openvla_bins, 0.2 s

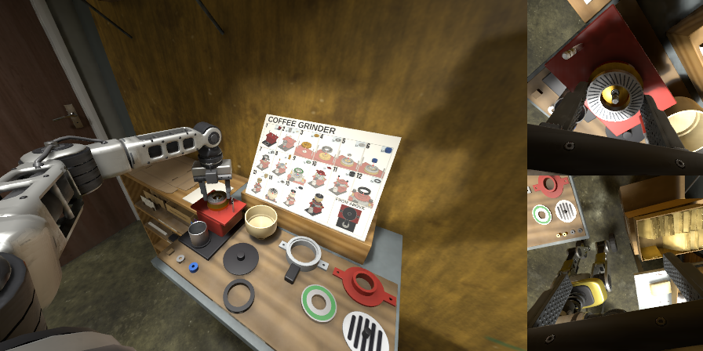R 372 11 1, 0 84 54, 86 27 -43, 110. L -153 66 644, 0 84 54, 99 -7 11, 63. Base. Camera 551, 0 -84 -54

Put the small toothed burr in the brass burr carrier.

128 128 128 128 128 128 255 128 130 129 128 128 128 123 128 128 128
